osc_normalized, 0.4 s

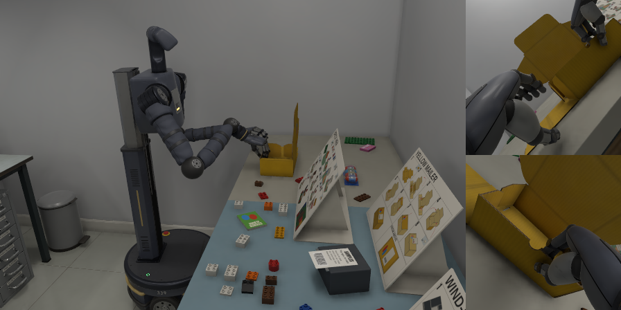R 525 -71 61, 21 1 -98, 98 5 21, 0, tips 17 42 123, 21 54 125, 7 52 125, -13 49 121, -27 50 109. L 511 151 51, 70 -35 -62, -45 46 -77, 68, tips 15 -5 124, 21 -88 126, 4 -88 125, -13 -88 122, -28 -91 109. Base. Camera 550 -1775 726, -9 93 -36, 100 8 -5

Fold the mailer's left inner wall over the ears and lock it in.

[0.040, -0.004, 0.066, 0.003, 0.124, 0.000, 1.00, 0.000, 0.000, 0.000, 0.000, 0.000, 0.000, 0.000, 0.000, 0.000, 0.000, 0.000, 0.000, 0.000, 0.000, 0.000, 0.000, 0.000, 0.000, 0.000, 0.000, 0.000, -0.41, 0.000, 0.000, 0.000, 0.000, 0.000, 0.000, 0.000, 0.000, 0.000, 0.000, 0.000, 0.000, 0.000, 0.000, 0.000, 0.000, 0.000, 0.000]
